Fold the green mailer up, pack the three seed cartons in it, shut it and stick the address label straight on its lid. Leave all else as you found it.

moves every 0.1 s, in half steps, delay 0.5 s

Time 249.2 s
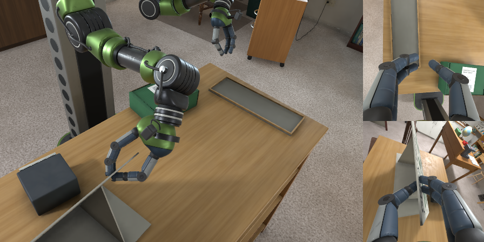C543 R472625344425551457435454560000t500485643i512498644m488500644e442597440 L550637496524587458427488433020t500519645i512482647m488482647e478628565

hold
Rt500512495i500491495m500489494
Rt500504499i500497499m500496499
Rt500499500i500501500m500501500
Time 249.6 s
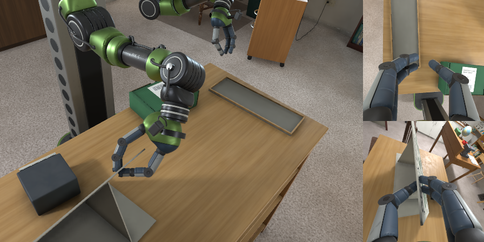C543 R474625345425551457435454560000t500485643i512498644m488500644e443597440 L550637496524587458427488433020t500519645i512482647m488482647e478628565

Rt500498500i500502500m500502500
Rt500497500i500503500m500503500
Rt500497500i500504500m500504500
Rt500485501i500522501m500521501
Rt500487502i500523502m500521502
Rt500491502i500520502m500518502
Rt500499501m500510501
Rt500503500
Rt500504500i500502500
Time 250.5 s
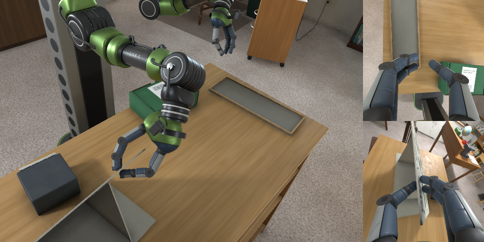C543 R474625345425551457435454560004t500481643i512501644m488503645e443597440 L550637496524587458427488433020t500519645i512482647m488482647e478628565

R499494501
R504478496i500501500
R512460489
R517446484
